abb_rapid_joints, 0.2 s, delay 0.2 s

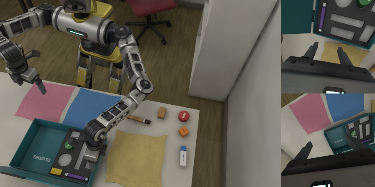R joints 105 10 -76 73 -80 110 -113, 458 -16 310, 0 0 -100, 0 100 0, 110. L joints 77 43 -60 65 70 -93 117, 594 339 154, 21 -4 -98, -96 -18 -20, 64. Torso joints 328. Base. Camera 833 646 1132, -52 -22 -82, -39 92 0
T_ROB_R: MoveAbsJ [105.4,10.1,-75.6,73.2,-79.7,110.4,-113.1], vmax, fine, tool0;
T_ROB_R: g_MoveTo 110.0;
T_ROB_L: MoveAbsJ [77.1,42.8,-59.8,64.8,70.4,-92.5,117.3], vmax, fine, tool0;
T_ROB_L: g_MoveTo 64.0;
Set_torso [328.0];
Set_base [0.0,0.0,0.0];

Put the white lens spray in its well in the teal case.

T_ROB_L: MoveAbsJ [74.6,52.0,-58.9,70.6,71.1,-96.2,115.0], vmax, fine, tool0;
T_ROB_L: g_MoveTo 110.0;
Set_base [-0.1,-0.1,0.0];
